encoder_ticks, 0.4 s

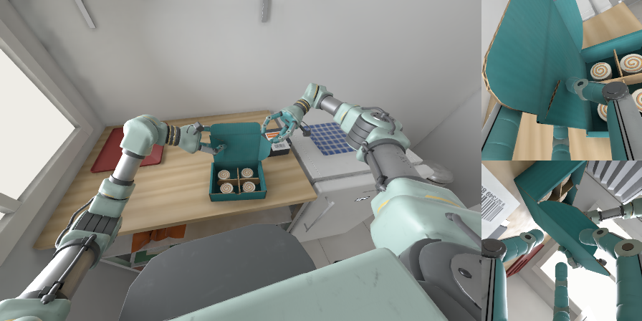R joints 79 41 -82 45 -84 134 19, 527 -254 1004, -36 84 -41, -29 32 90, 51, tips 0 -33 147, 29 16 147, -29 16 147. L joints 50 15 -35 97 107 -88 82, 528 -68 1014, 7 -88 -46, -100 -7 -1, 7, tips 0 14 144, 9 -5 144, -8 -7 144. Torso joints 366. Base. Head -15 48. Camera 103 -22 1399, 64 -17 -75, -26 -97 0
2941,2518,1119,2558,1097,3569,2260,51,0,-33,147,29,16,147,-29,16,147,2611,2224,1650,3149,3269,1050,2986,7,0,14,144,9,-5,144,-8,-7,144,366,0,0,2048,1878,2594

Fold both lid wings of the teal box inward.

2957,2489,1085,2496,1073,3623,2193,51,0,-34,147,30,17,146,-29,16,147,2593,2232,1652,3193,3209,1079,3040,0,0,-1,137,5,6,139,-6,7,138,366,0,0,2048,1878,2594
